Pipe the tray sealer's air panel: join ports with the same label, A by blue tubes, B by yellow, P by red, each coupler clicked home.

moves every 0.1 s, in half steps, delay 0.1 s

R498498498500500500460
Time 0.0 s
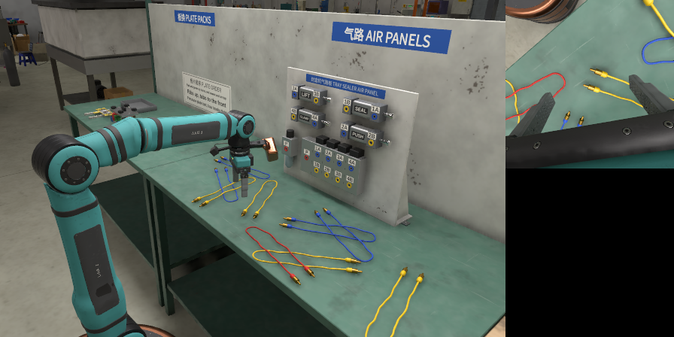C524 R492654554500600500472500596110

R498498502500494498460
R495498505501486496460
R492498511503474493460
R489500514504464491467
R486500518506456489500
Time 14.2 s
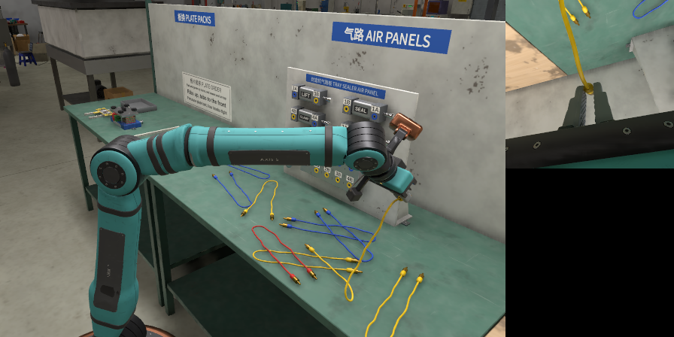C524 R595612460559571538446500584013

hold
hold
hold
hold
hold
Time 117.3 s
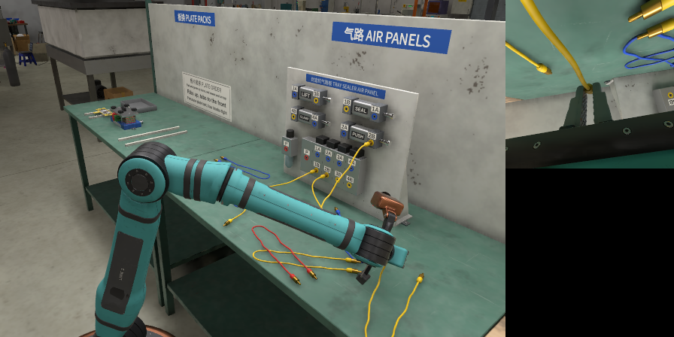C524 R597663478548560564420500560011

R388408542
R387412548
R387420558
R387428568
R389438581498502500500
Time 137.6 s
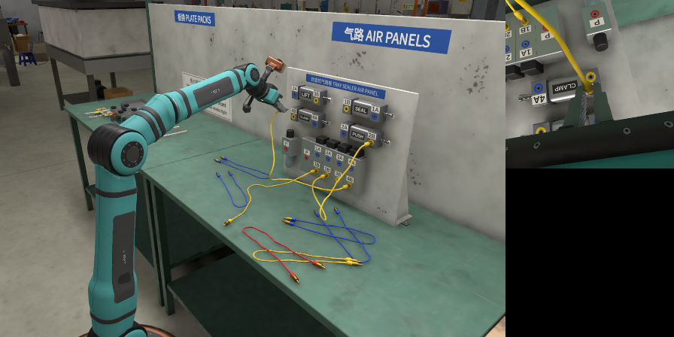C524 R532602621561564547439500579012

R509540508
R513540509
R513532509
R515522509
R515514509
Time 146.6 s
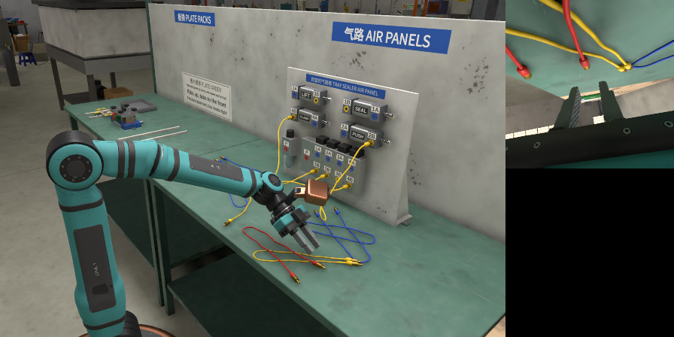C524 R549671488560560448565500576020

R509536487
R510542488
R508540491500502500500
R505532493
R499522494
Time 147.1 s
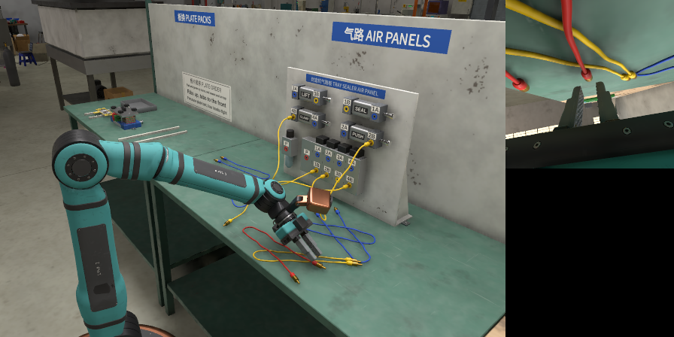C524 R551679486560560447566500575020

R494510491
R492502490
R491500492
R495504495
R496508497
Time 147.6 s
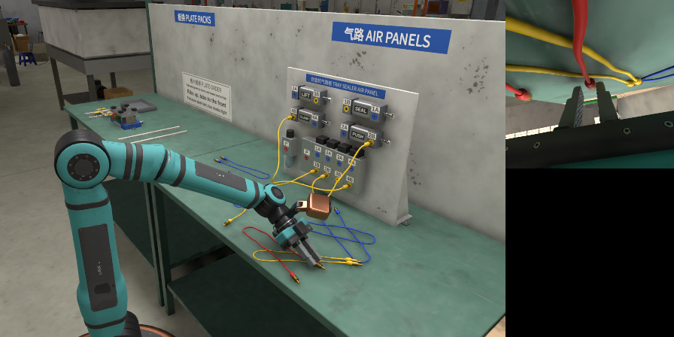C524 R550681484560560447566500575020

R498508498
hold
hold
R498498500500500500480
hold
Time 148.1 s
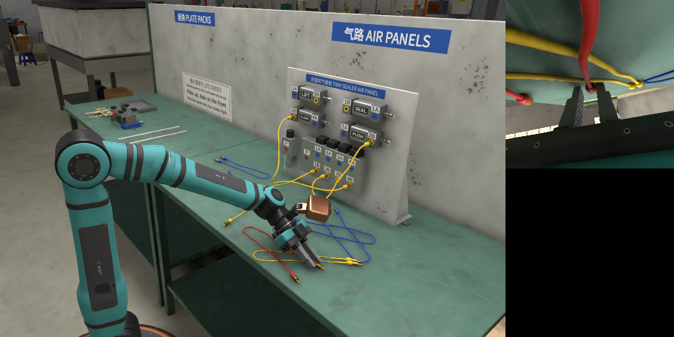C524 R550682484560560447566500575020

hold
hold
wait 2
R491482504
R486462512
R479434525
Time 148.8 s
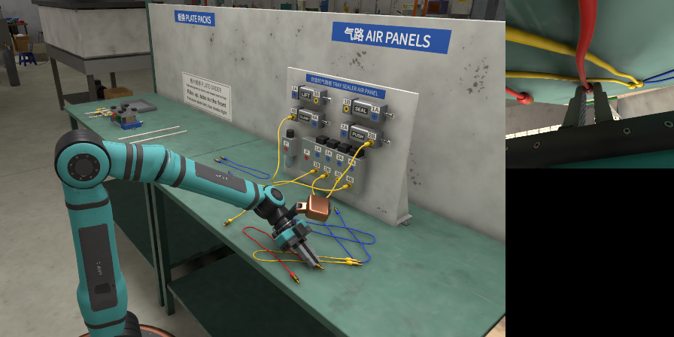C524 R549679485560560447566501575013

R475412536
R473390548500492500500
R473378558498482502500
R476368565496472501500
R475366569495464503500
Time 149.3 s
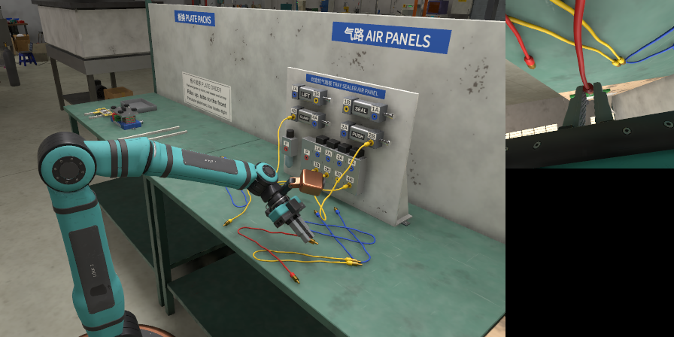C524 R544657496564560452558502581013

R474368572493458503500
R471370576493456503500
R468374583491454502500
R465380589491454502500
R459388596491456502500
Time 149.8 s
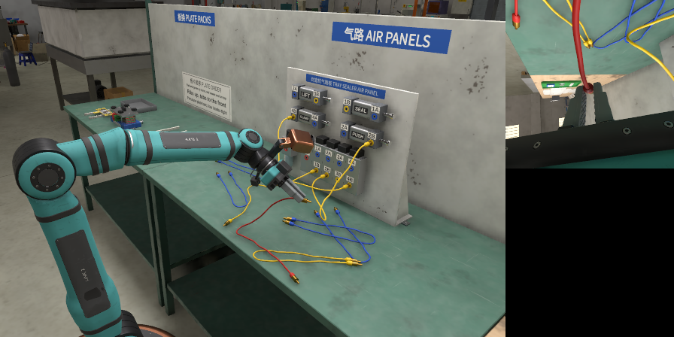C524 R539634510574559468534508594013

R454394603494456501500
R449406610494456501500
R443416615492454500500
R438428621492454500500
R433440626492454499500
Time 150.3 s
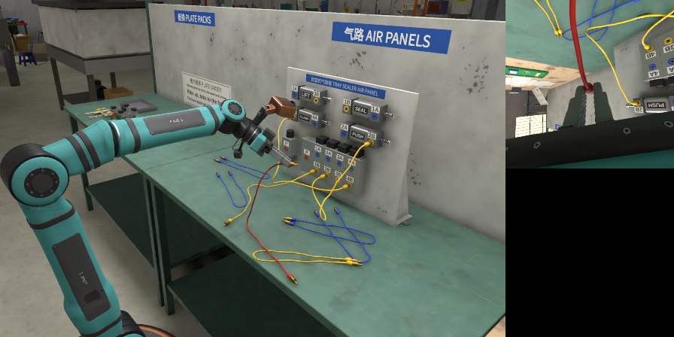C524 R527615535580559490501515599013

R430454631492454499500
R426466634492454499500
R423480636492454499500
R423492636494456499500
R421504636494456497500
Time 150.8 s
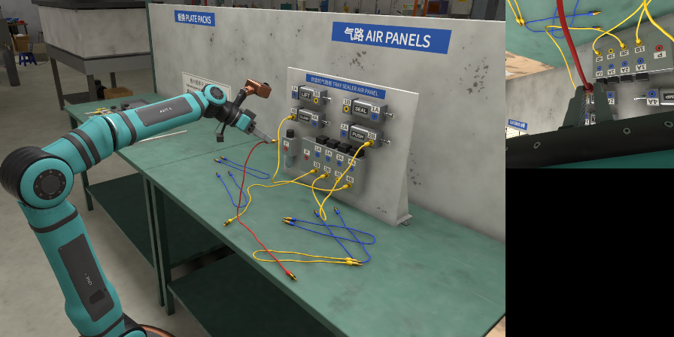C524 R513609561581557512472521594013

R419516635494456497500
R419524635493454497500
R422534634493454497500
R430544633494460497500
R439556629496466497500
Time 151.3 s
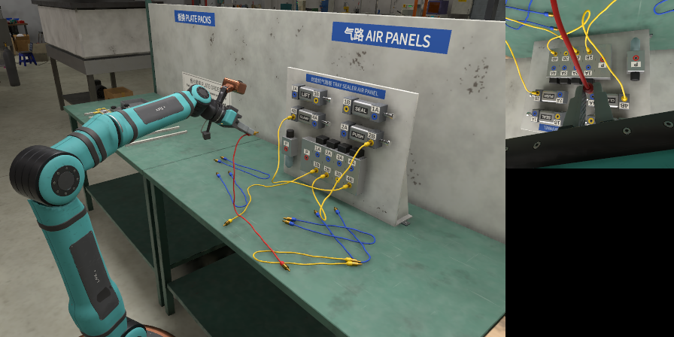C524 R499614585577556530449527582013

R461574621
R487590610500488500500
R524594600
R553584596
R582562591
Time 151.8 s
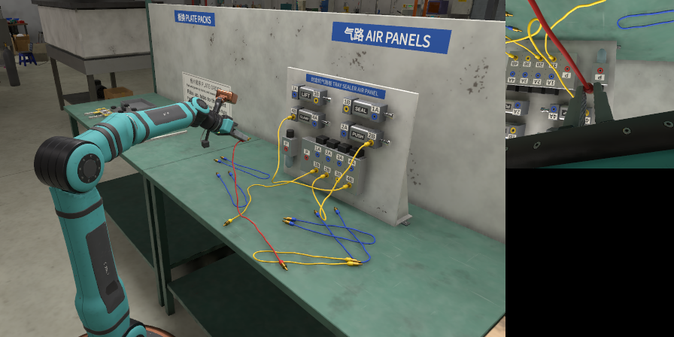C524 R499631610574556537441527576013

R599544588
R610532586
R611530582
R596528571
R575522555
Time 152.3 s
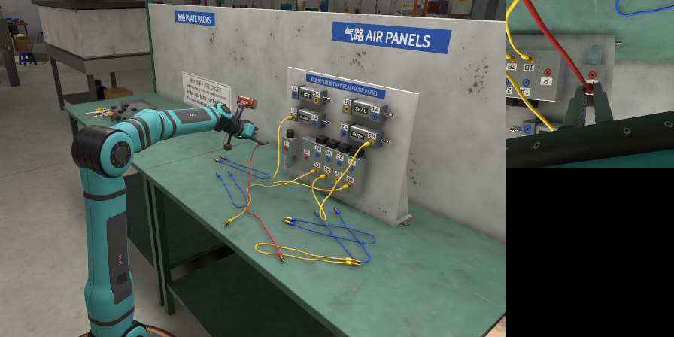C524 R518638626574557537441527576013

R547512533
hold
hold
hold
hold
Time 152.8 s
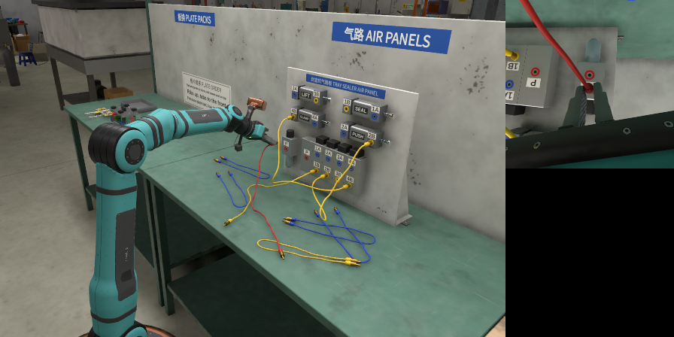C524 R524640630574556537441527576013

hold
R505514497
R511528494
R517540495
R521540496
R520530500
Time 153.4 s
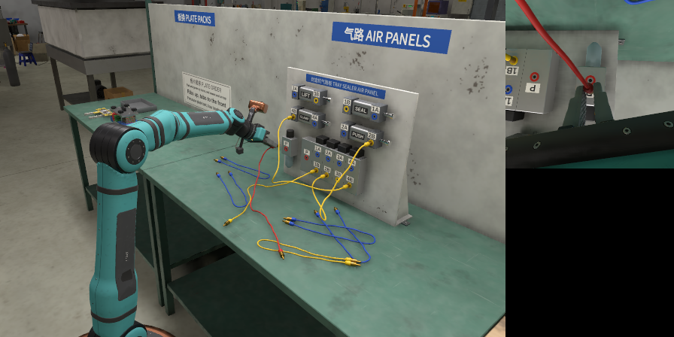C524 R527646630574556537441527576013

R520520504
R517510505
R515504507500500498500
R515500509
R513498509
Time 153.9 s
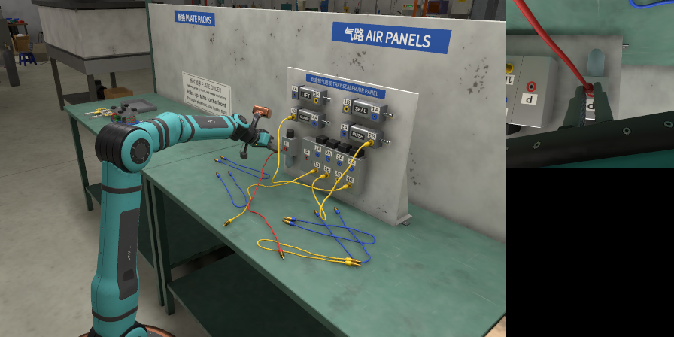C524 R531649631574556537441528576013

R513498509
R511496508
R511496508
R511496506
R509496504
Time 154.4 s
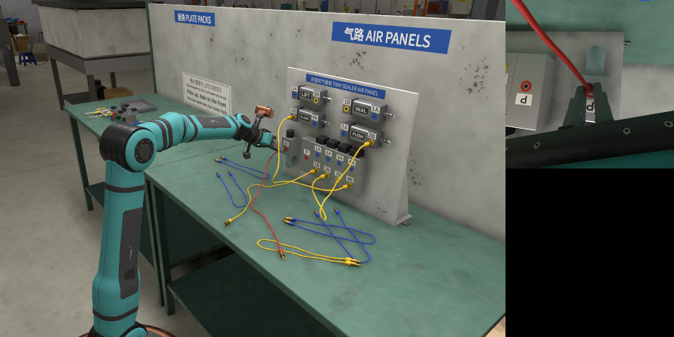C524 R533649633574555537441528576013

hold
hold
R502498500
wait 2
R506498503
R509498506
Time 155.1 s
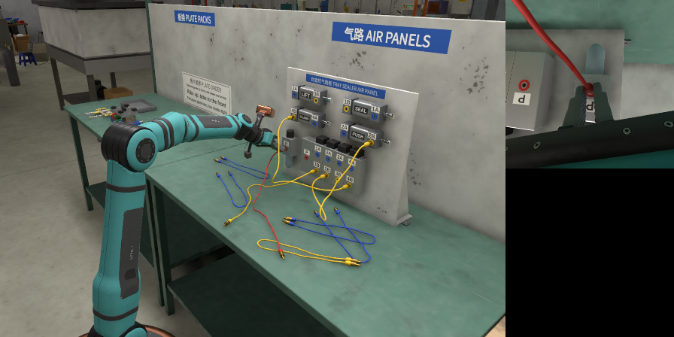C524 R534649634574556537441528576013

R515500509
R517502509
R518502512
R518504512
hold
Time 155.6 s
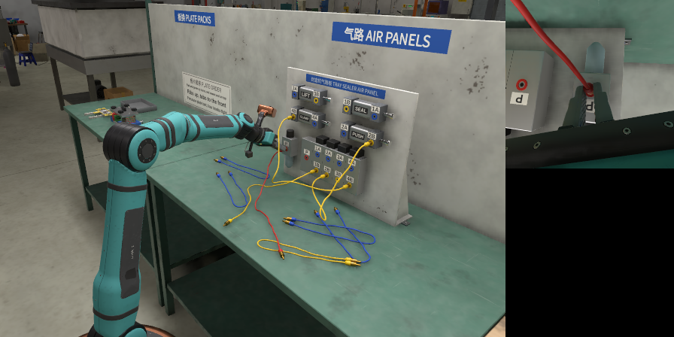C524 R535649635574556537441528576013

R513504507
hold
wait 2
R504500501
R496496497
R495496495
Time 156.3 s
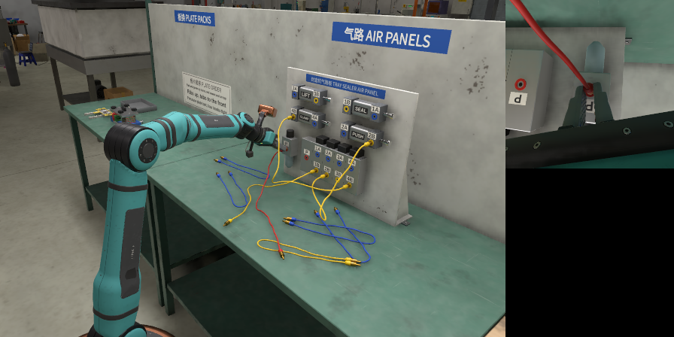C524 R535649635574556537441528576013

hold
hold
hold
hold
R497496495500500500515
hold
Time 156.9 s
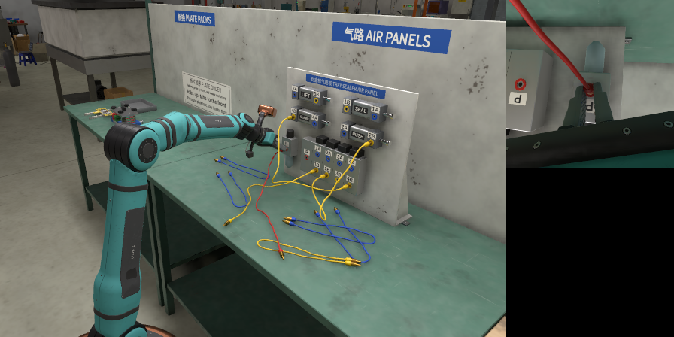C524 R535649635574556537441528576013

hold
hold
R489490494
R474480487
R452462473
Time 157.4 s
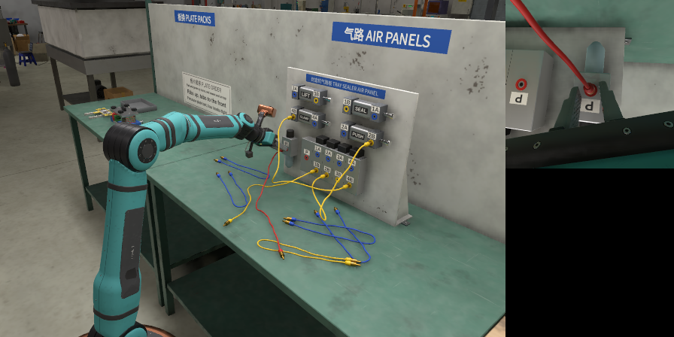C524 R534649634574556537441528576028

R431448454
R417440435502506500500
R412444416502514502500
R414450404504526503500
R420460393503538505500
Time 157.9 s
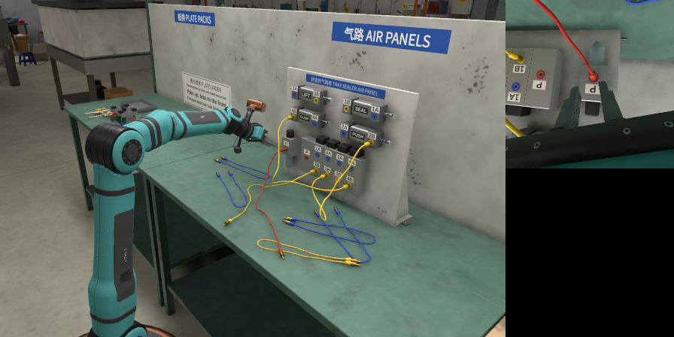C524 R521639624576556535444527578028

R426466384503546505500
R429472379503550505500
R432476373505552505500
R433480369505552505500
R438484366505552505500
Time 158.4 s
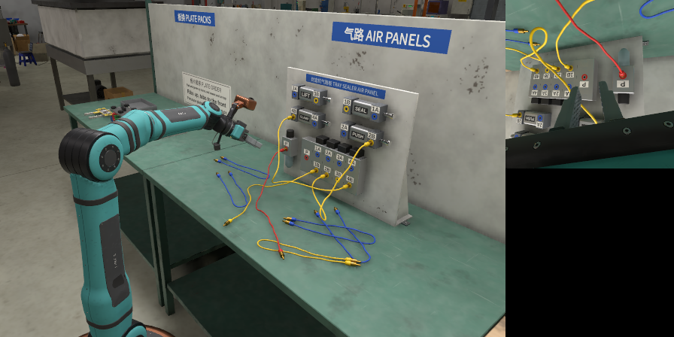C524 R506633601581557512470523593028

R438490366505552505500
R440492364505554507500
R440492364505554507500
R440494364504552509500
R442494365506552509500
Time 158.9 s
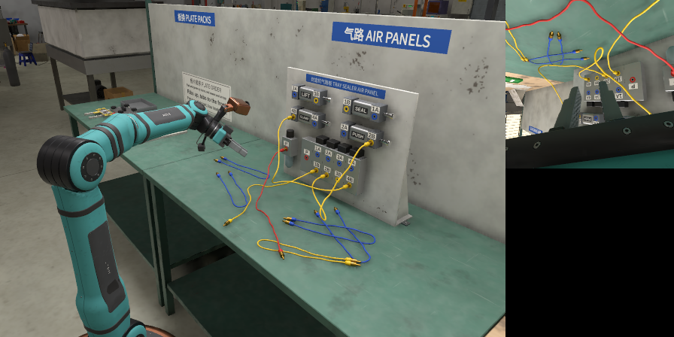C524 R494632574578561486503518598028

R447498362506552509500
R451502360509552508500
R462506358509552508500
R474512359509552508500
R492520362509552508500
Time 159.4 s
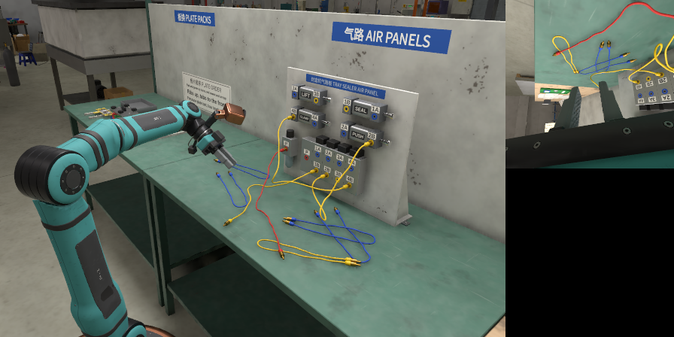C524 R485632547566566465536513592028

R513528368511552508500
R537538379511552506500
R561544393511552506500
R580550413510552502500
R595554430508552500500
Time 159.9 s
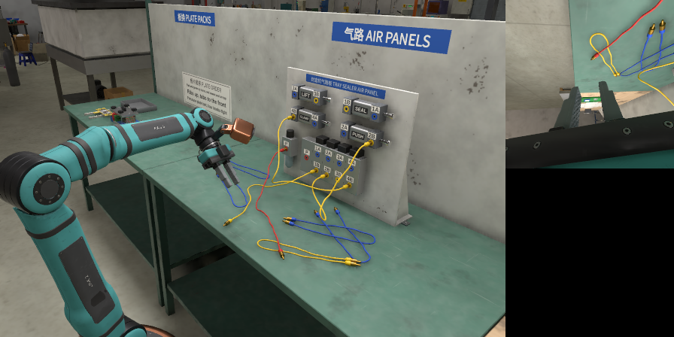C524 R491639523547573450565509575028

R602556444505552497500
R605560449501552494500
R605564453496550491500
R601568450492550488500
R593578450487548485500
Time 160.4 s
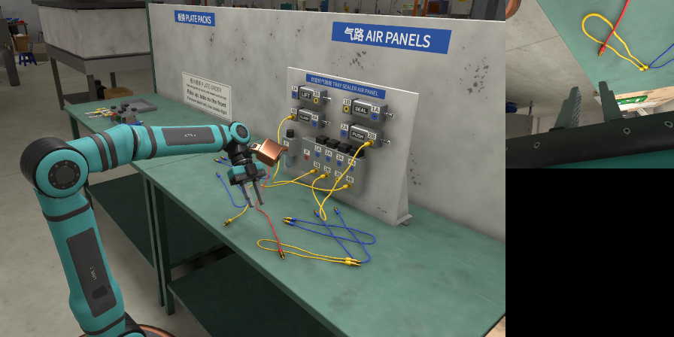C524 R511651512530573438588505548028

R581588450483546484500
R562588455478542486500
R538580462480534490500
R517558475483524493500
R505534485
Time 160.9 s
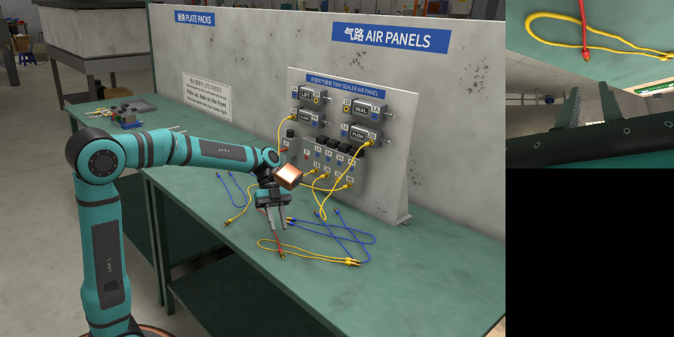C524 R524668504515563424598501520028

hold
R498504498498502500500
hold
R500498500
R500500498500500500496
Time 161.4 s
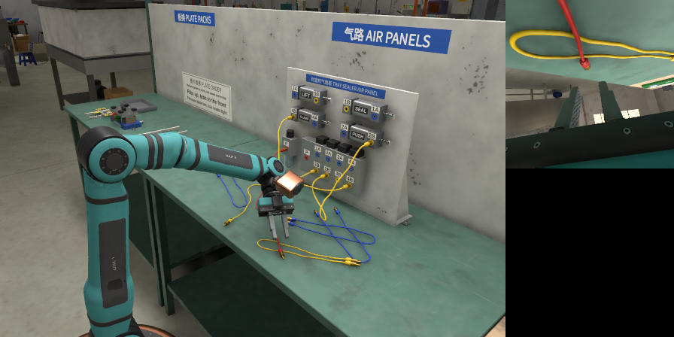C524 R524671503513560421599500516028

R500510490
R497524481
R497538475
R497546473
R498544477
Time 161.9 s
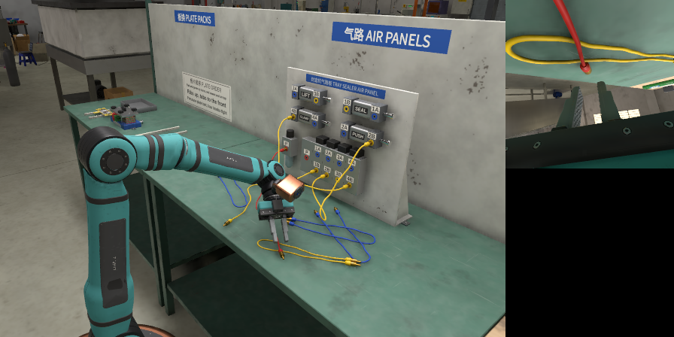C524 R525676500513560421599500516024

R499538485
R500526492502500498500
R499516496
hold
hold
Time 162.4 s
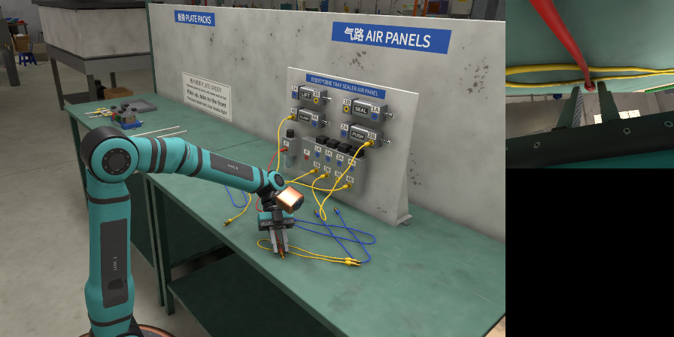C524 R525682498513560421599500516024

hold
R498498500500500500476
hold
hold
hold
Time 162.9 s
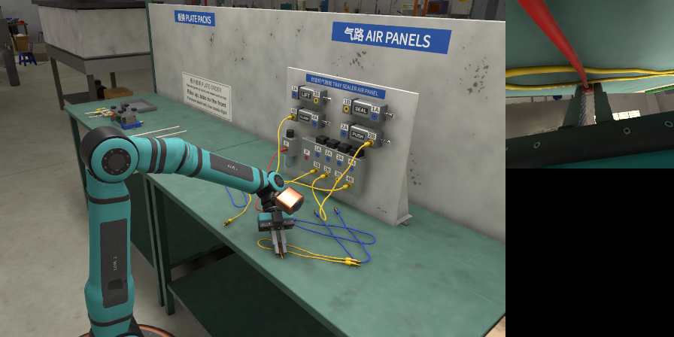C524 R525682498513560421599500516013

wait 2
R500482500
R497462504
R497436507
R493414513500498500500
R490396520500490500500
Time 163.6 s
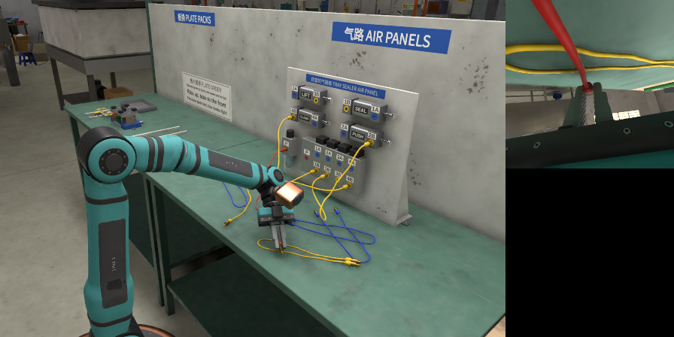C524 R524674499513560421599500516013

R485382526500480500500
R480376531498468500500
R477374534498458500500
R476374538498452500500
R474376540498448498500
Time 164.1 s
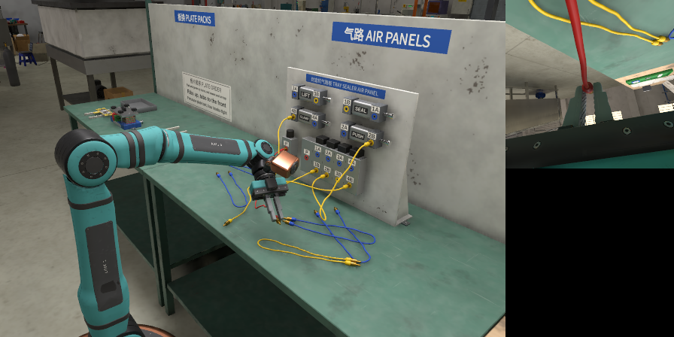C524 R521650506529560425593500537013

R473378544500446498500
R469378545500448498500
R468380549500448498500
R470382553498448498500
R473388566498448498500
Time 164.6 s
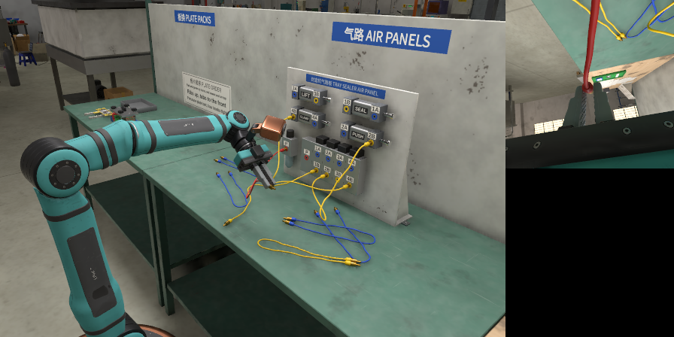C524 R515627515555559441574500568013

R477396577498448498500
R486414597500448498500
R495434613500446498500
R509464626500446500500
R522492632500446500500
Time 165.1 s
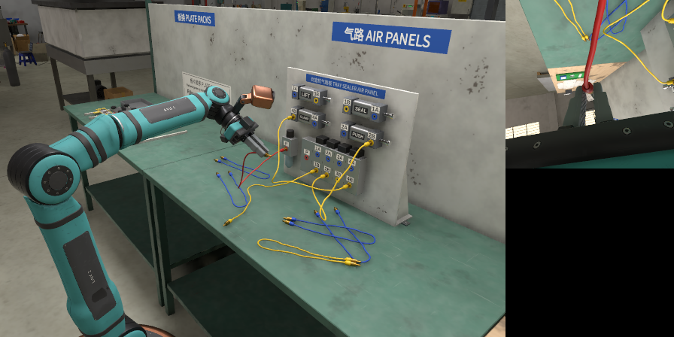C524 R513610535573558463545500589013

R532518630500448498500
R539536629502448498500
R542552624502446498500
R544560620502446498500
R547564615502446498500
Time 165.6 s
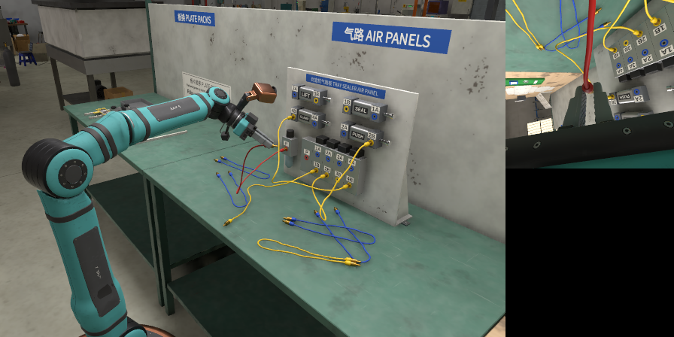C524 R520617560581557491510501599013

R550564613502446498500
R552564612502448498500
R554562612502448498500
R558562611502448498500
R561560607502446498500
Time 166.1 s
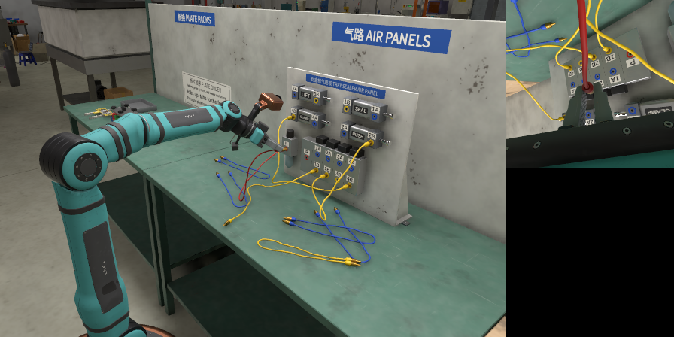C524 R532630586579557524471501596013

R568556604502446500500
R571552599502448500500
R568542582502454500500
R558530560502462498500
R538516534502476498500
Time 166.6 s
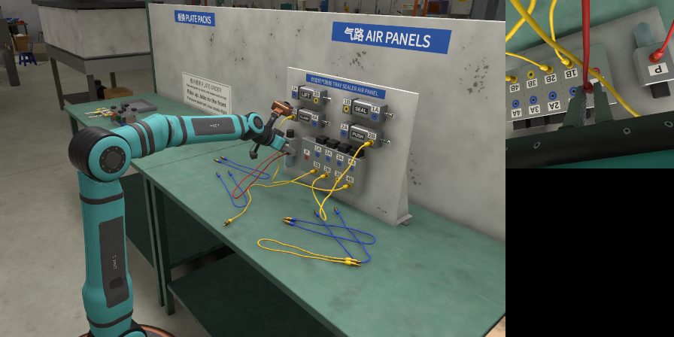C524 R543639603568557546444501583013

hold
hold
R500498500502498500500
R500498498
hold
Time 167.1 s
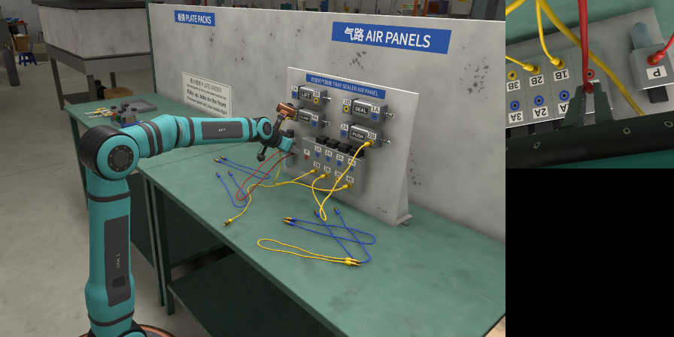C524 R546640605566556551439500579013

hold
hold
R500512498
R504526501
R507538503
R511540506
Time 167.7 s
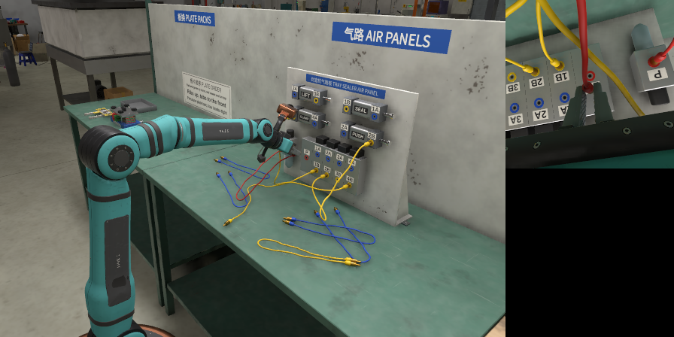C524 R546643605566556551439500579013

R513534509
R514524511
R516514511
R515506509
R515500509
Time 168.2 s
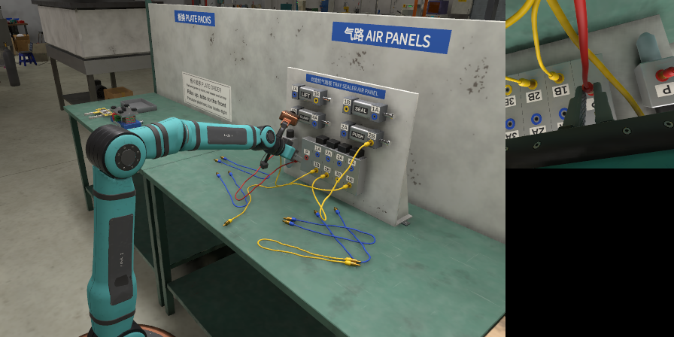C524 R549649607566556551439500579013

R513498509
R513498509
R513498509
R513494507
R511492506500500498500
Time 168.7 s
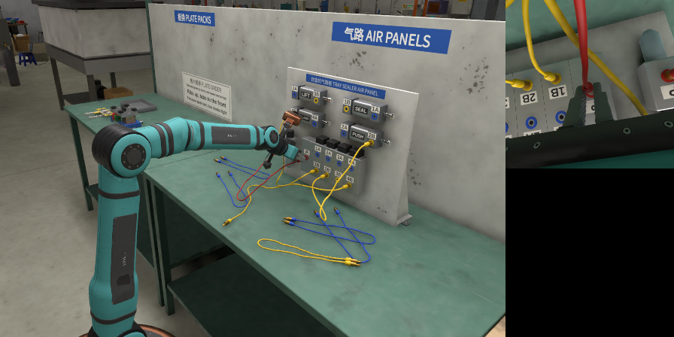C524 R553649610566556551439500579013

R507492503
hold
R502496500
hold
hold
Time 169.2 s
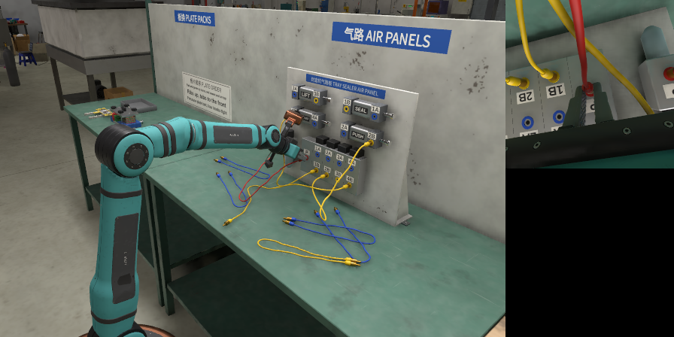C524 R553649610566556551439500579013

hold
R504494501
R504492501
hold
R504492501
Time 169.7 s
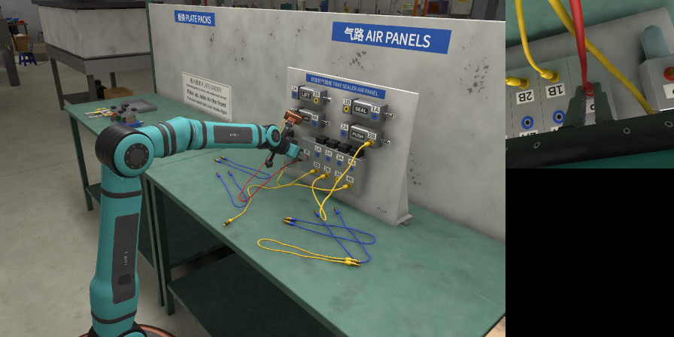C524 R553649610565557550439500579013

R506494501
R507496503
R513498509
R518500512
R516500511
R517500509
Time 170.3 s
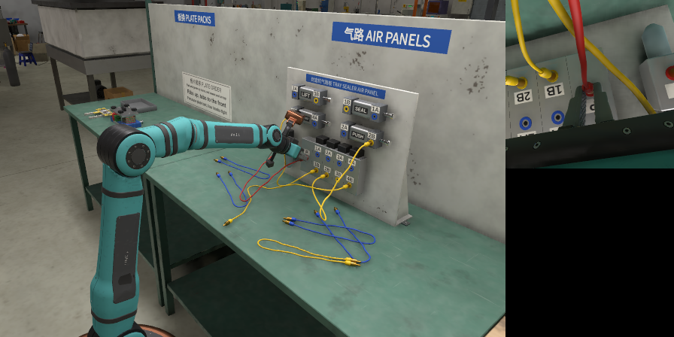C524 R554649611565556550439500579013

hold
hold
R513502509
hold
hold
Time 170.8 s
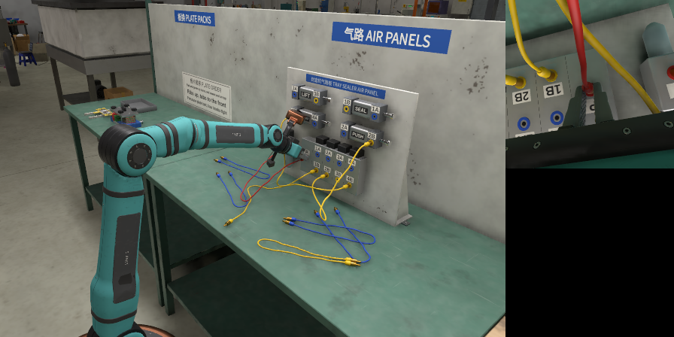C524 R555649612565556551439500579013

hold
hold
R502498500
R497494495
R495494495
